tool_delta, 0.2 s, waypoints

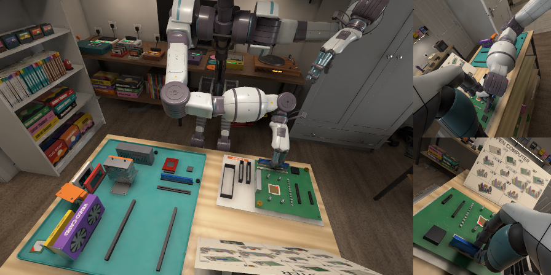R 340 630 563, -1 100 -8, -22 -8 -97, 1, tips 22 48 153, 34 68 155, 10 70 154. L 484 308 761, 0 100 0, 75 0 66, 119, tips 21 12 152, 34 -127 155, 9 -129 155. Base. Camera 694, 4 67 74, 100 -7 0

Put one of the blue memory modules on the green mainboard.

R500499507500500500499t505527489i496486494m498487493 L500500500500500500500t501500500i500498500m500499500
